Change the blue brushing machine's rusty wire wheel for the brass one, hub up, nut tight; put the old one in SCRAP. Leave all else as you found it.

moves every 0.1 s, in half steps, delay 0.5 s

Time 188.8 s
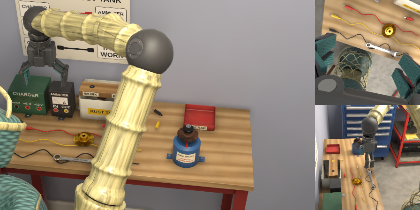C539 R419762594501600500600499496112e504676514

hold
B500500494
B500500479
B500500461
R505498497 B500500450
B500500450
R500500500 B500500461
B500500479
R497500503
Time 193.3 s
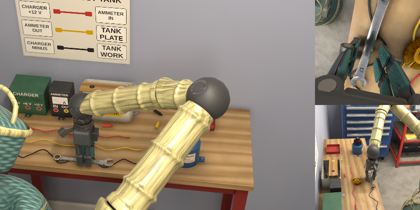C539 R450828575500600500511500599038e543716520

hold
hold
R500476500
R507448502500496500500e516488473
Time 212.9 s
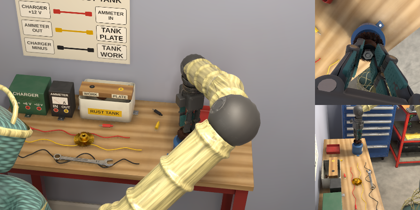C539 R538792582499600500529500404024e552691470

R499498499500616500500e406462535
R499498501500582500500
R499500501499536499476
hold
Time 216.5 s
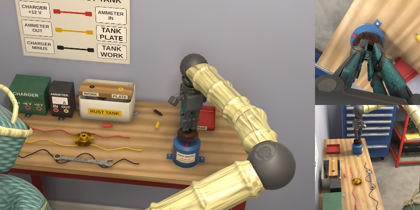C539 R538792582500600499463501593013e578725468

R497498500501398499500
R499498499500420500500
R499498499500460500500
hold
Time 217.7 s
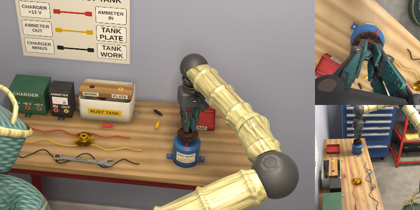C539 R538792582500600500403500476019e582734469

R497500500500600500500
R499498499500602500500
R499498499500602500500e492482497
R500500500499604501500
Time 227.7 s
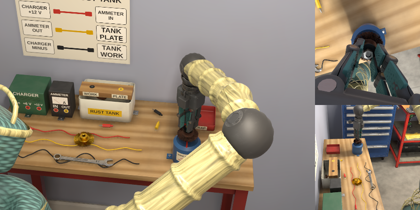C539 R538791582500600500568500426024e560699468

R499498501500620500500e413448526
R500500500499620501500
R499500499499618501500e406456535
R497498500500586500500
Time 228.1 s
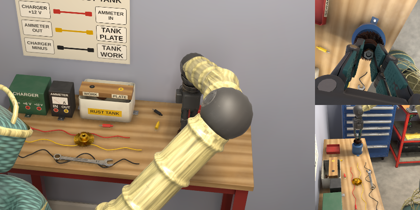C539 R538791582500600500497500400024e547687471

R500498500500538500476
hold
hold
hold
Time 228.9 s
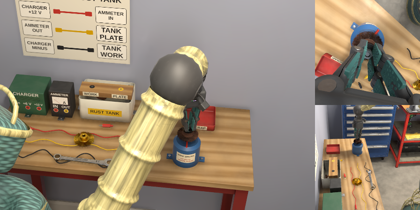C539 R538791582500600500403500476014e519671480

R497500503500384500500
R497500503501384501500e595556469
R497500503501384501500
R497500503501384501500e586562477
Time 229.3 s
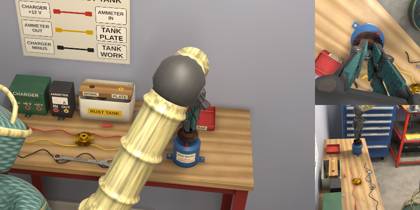C539 R538791582501600500408501461013e520672479

R497500503501384501500
R497500503501384501500e575564485
R497500503501384501500e569566487
R497500503501384501500e561564491
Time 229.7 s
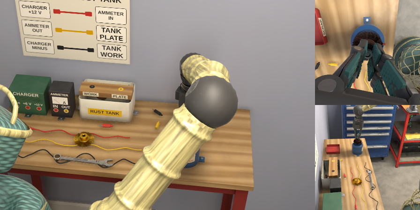C539 R538791582501600500468500405013e538681473

R497500503501384501500
R497500503501384501500e547556496
R496500501501388499500e543556497
R496500501503390500500
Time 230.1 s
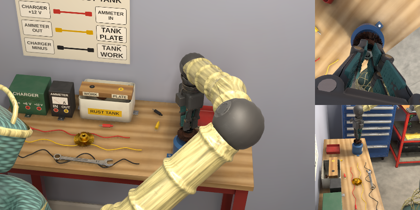C539 R538791582501600500551499414013e554693469

R499500501501390501500e533546498
R499500501500388500500
R497500500500388500500e527542500
R497500500501390501500
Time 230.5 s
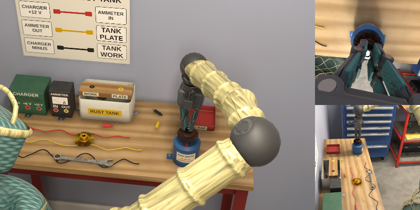C539 R538791582500600500598500482013e565705468

R497500500501392501500e523538501
R497500500501394499500
R497498500503396500500e517532501
R497498500501396501500
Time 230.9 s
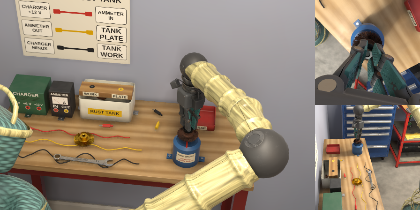C539 R538791582500600499581500559013e572714468

R497496500500394500500e515530502
R497496500501394499500
R497496500501396501500
R497494500501396501500e511526501
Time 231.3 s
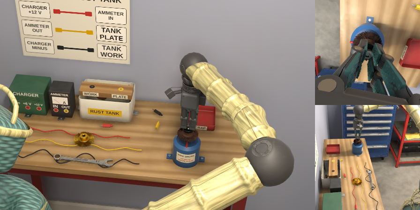C539 R538791582501600500514500599013e576721468

R497494500501396499500
R497494500501394499500
R497496500500412500500e510520502
R500498500500452500500
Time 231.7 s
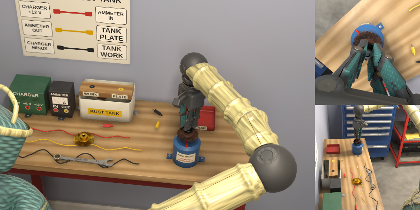C539 R538791582500600500440501580013e579727469

hold
hold
hold
hold
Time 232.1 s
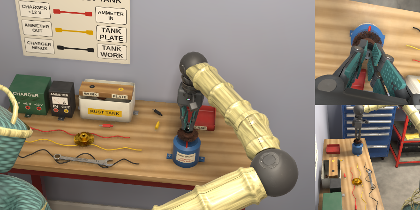C539 R538790582501600500401501516013e581731469

R494474500500518500500
R485452498500538500500
R462462496500562500500
R444488494499582501500
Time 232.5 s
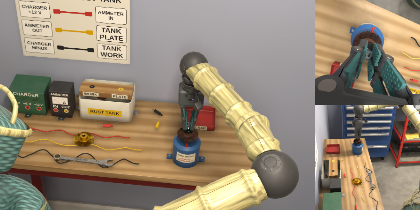C539 R538790582500600500400500503013e582733469

R441512494499590501500e481472512
R448524495500592500500e485478510
R453534496501594501500e485478510
R456538496500596503500e482474510
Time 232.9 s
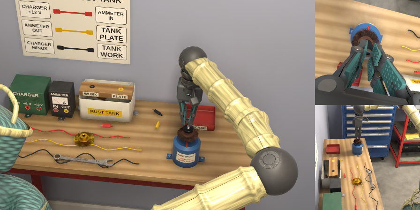C539 R536784582500600500403500523013e580730469

R461540495499596501500e481474512
R466540495500596500500e482474513
R470544497500598500500e481474514
R472548498500600503500e476472516
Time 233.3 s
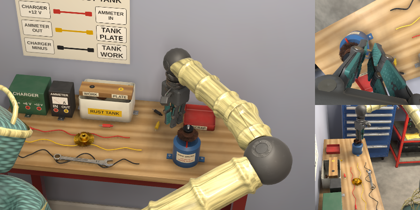C539 R524787580501600500439501579013e576723472

R475550498500600503500e475472517
R476550497500600500500e473470521
R479556497500600500500e469470525
R482562497500600500500e466470528
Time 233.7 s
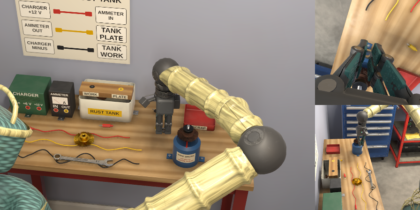C539 R516796579500600500507500600013e572718474

R485566498500600500500e464472532
R489564499500592500500e465476536
R494556500500570500500
R497546500501544501500
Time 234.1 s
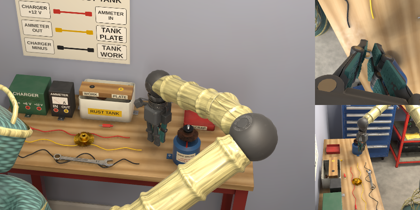C539 R511808579500600500573500568013e567711479

R499534499501520501500
R499524499
R499512501
hold
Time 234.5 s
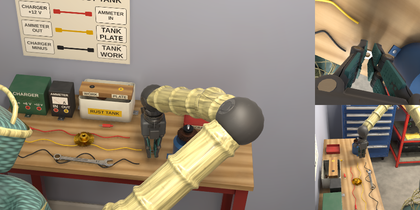C539 R508822579500600500600500504013e559705486

R500502500
hold
R500502500500500500515
hold
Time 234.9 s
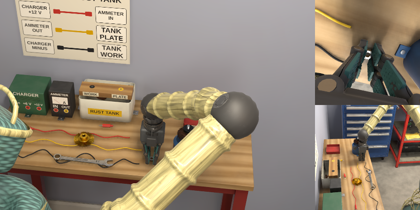C539 R508829578500600500600500490013e556704490

hold
hold
hold
hold
R500474500e504496486
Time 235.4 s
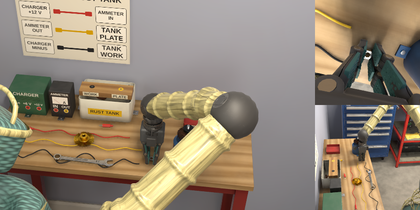C539 R508829579500600500600500490014e556704490

R500444500500500500524e505488472
R501416499e502480460
R506400500e500476455
R515390502e500478449
R530386503e505482448
R549392504e509490450
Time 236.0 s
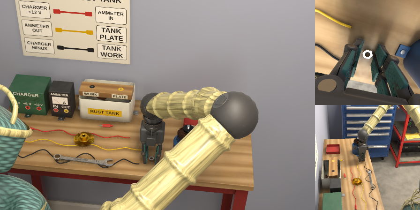C539 R508827579500600500600500490028e556704489

R568404507e514498456
R592434510e522512464
R604464512e526522475
R589506510e525528489
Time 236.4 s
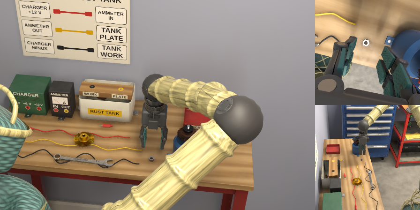C539 R510807579500600501600500490052e557699479

R560536508e520526501
R528548505e514520509
R508544501e509512510
R501526499
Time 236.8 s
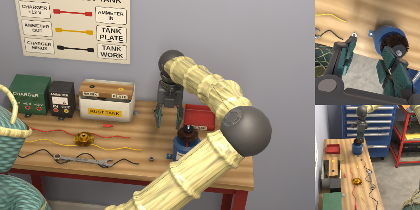C539 R524786580499600501600501490052e560699469

R500508500501500499460
R497500500500500500460
R497498500500500500460
R499500501500500500462
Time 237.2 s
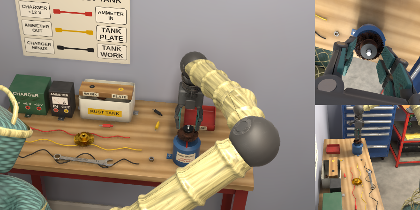C539 R538791582499600500600501490052e565705468

hold
hold
hold
hold
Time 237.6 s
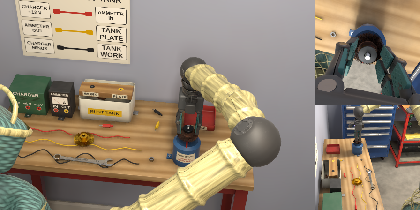C539 R538795582500600500600500490038e566705468

R499474501
R496448501
R479436513e481478503
R461446529e473476524
R442490546e466480555
R432534553e463490573
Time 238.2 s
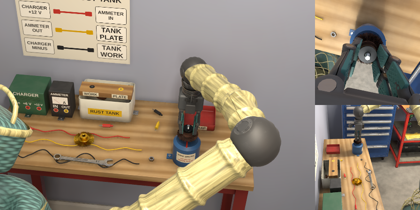C539 R538794582499600500600501490033e566705468

R433568551e470502578
R442584546e476510575
R452596537e483518571
R460602530e485524567
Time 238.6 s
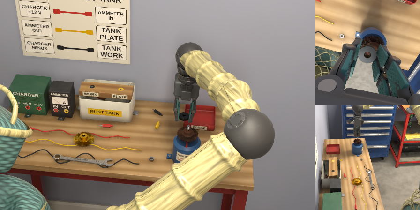C539 R533783586500600500600500490033e562701470

R469604522e489530560
R479602513e495532552
R490584506e499528538
R497560503e501522526
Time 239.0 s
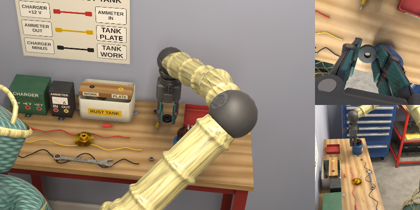C539 R519798597500600500600500490033e554700486

R499542499e502516517
R499530499e502510511
R499516499e501506507
Re500504503
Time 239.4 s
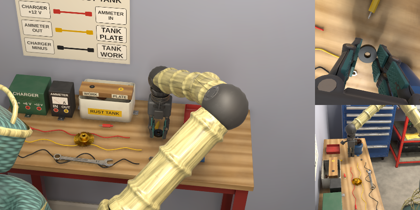C539 R513820601500600500600500490033e552706500

hold
hold
R500502500500500500516
hold
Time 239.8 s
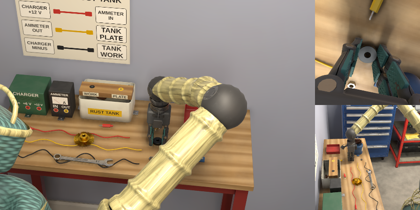C539 R513829601500600500600500490033e552709504

hold
hold
hold
hold
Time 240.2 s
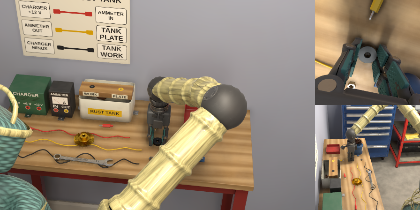C539 R513829601500600500600500490033e552710504

R499472499
R499444499500500500496
R500422497e499476469
R506412495e504476462
R516402488e506472452
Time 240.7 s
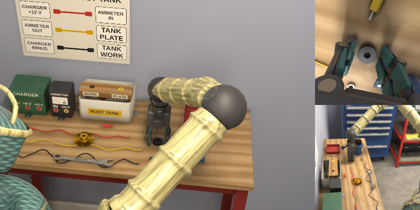C539 R513829601500600500600500490049e552710505

R525394480e509472444
R537396470e517478434
R551406461e521484428
R564424449e530494422
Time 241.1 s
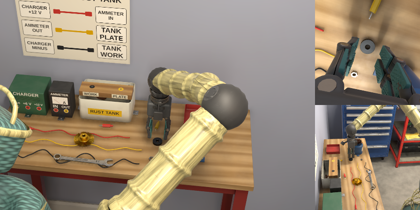C539 R513817601500600500600501490045e551706500

R571444442e536504420
R571482445499500499500e538516431
R561518454e536524450
R536542474e524522479
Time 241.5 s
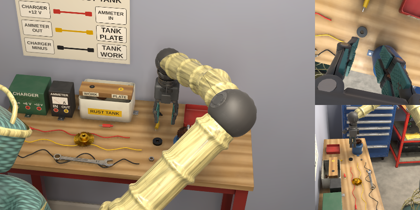C539 R520794596500600501600501490045e554700487

R510548491e511516501
R500548497e506512510
R499540499e506510510
R500524500
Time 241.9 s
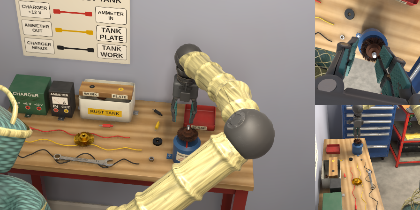C539 R535786584500600501600501490045e562701470

R500510500500500500460
R496500501500500500460
R496498501500500500460
R499498501500500500471
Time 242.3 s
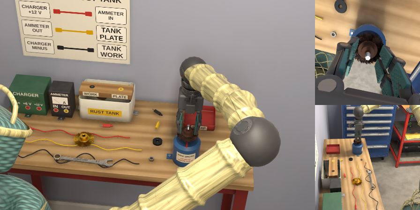C539 R538796582500600500600500490045e566705468

hold
hold
hold
R497498500
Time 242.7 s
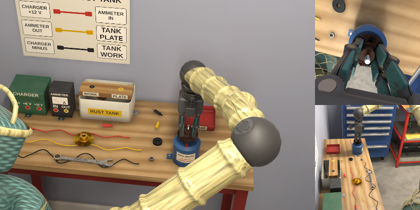C539 R538798582500600500600500490025e566706469

hold
R497496500
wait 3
R497470500
R497444500
R497428500e490484485
R499430508e491486492
R512446540e483490526
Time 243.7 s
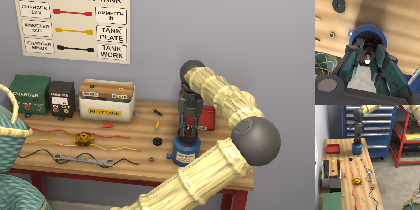C539 R538798582500600500600500490025e566706469

R525468574e477494561
R532504597e476508585
R538532603e480520595
R536550601e481530597
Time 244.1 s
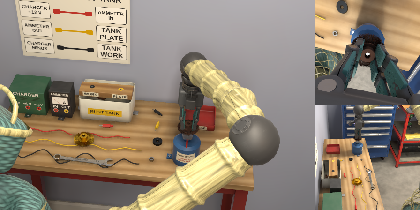C539 R538788582500600500600500490025e564703467

R535558600e483538595
R531564598e482546594
R530570594e480550592
R530578585e482556585
